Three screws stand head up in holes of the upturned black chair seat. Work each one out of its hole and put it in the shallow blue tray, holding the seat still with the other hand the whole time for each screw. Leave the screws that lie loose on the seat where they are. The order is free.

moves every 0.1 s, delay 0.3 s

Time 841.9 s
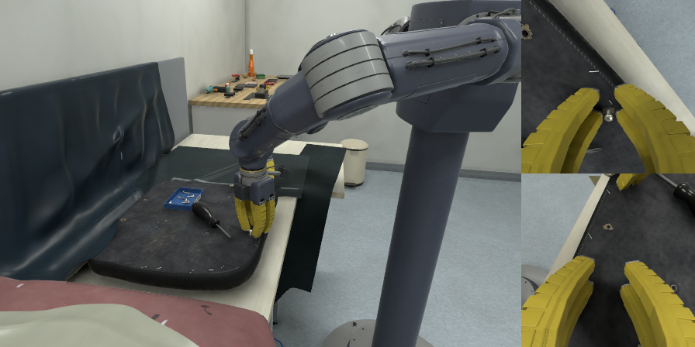C522 R499613489502564423400498495031e552584600 L498616440504600503550500413015e528509374

L500500498500517499500
L500500499500506499500
L500500500500502500500
hold
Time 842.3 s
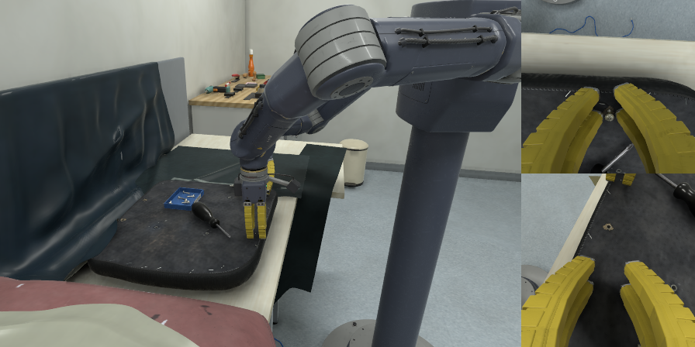C522 R499613489502564423400498495031e552584600 L499616438505600500493500400015e527505377

hold
hold
L499504500
hold
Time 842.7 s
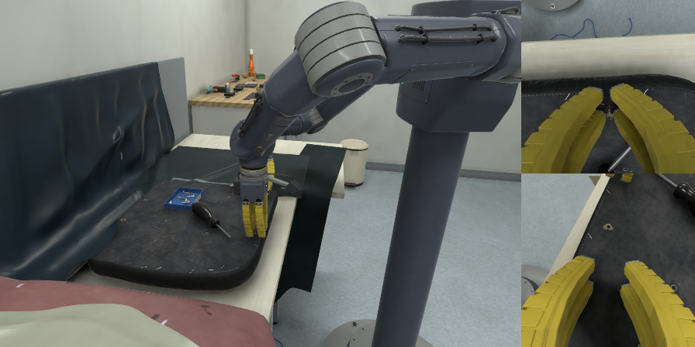C522 R499613489502564423400498495031e552584600 L499615438505600499487500401006e527504377

hold
hold
L498505503500478500500
L498505506500456500500
